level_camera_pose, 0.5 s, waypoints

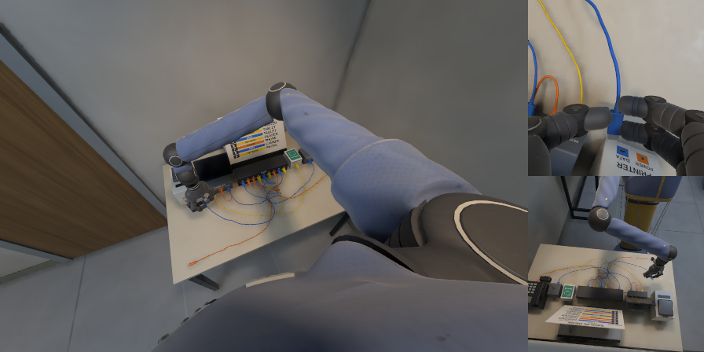R -308 823 449, 2 100 3, -75 4 -67, 6, tips 0 -16 158, 15 11 160, -15 15 160. Base. Camera 938, 0 79 61, 100 0 0
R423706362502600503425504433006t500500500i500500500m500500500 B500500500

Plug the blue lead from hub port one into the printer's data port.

R406724367502600503411503454000t500517490i500486492m500484491
